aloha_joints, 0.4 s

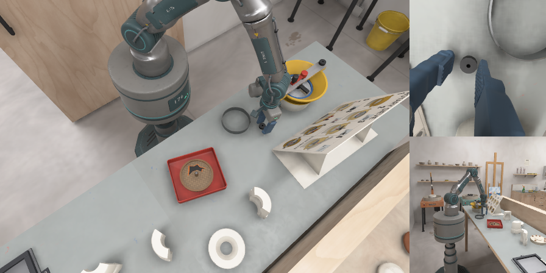R joints -10 41 111 0 28 -46, 534 85 23, -1 0 -100, -83 57 1, 38. Torso joints 258. Base. Camera 640 -478 928, -26 36 -90, 81 58 0
[-0.167, 0.717, 1.932, 0.000, 0.496, -0.803, 0.42, 0.258, 0.000, 0.000, 0.000]

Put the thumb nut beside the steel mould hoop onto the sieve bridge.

[-0.163, 0.735, 1.933, 0.000, 0.467, -0.807, 0.42, 0.258, 0.000, 0.000, 0.000]
